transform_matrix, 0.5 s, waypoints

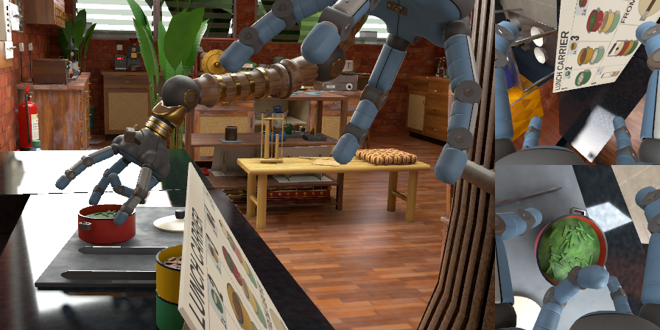R 752 13 71, 50 28 -82, 48 -87 0, 146, tips 0 -77 179, 109 0 179, 0 88 179, 26 0 113. L 414 702 355, 54 29 -79, -27 -83 -49, 195, tips 0 110 179, 110 0 179, 0 -110 179, -110 0 179. Camera 509 1239 404, -3 -98 -19, -100 3 2
right matrix: 0.714 0.484 0.505 0.752 0.395 -0.875 0.280 0.013 0.578 -0.001 -0.816 0.071; gripper: 0.146; thumb: 0.000 -0.077 0.179; index: 0.109 0.000 0.179; middle: 0.000 0.088 0.179; ring: 0.026 0.000 0.113
left matrix: 0.800 -0.268 0.537 0.414 -0.473 -0.832 0.289 0.702 0.369 -0.485 -0.793 0.355; gripper: 0.195; thumb: 0.000 0.110 0.179; index: 0.110 0.000 0.179; middle: 0.000 -0.110 0.179; ring: -0.110 0.000 0.179

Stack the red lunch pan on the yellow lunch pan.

right matrix: 0.718 0.484 0.500 0.752 0.400 -0.875 0.274 0.013 0.570 0.003 -0.822 0.058; gripper: 0.145; thumb: 0.000 -0.078 0.178
left matrix: 0.800 -0.268 0.537 0.413 -0.473 -0.832 0.290 0.703 0.369 -0.486 -0.792 0.355
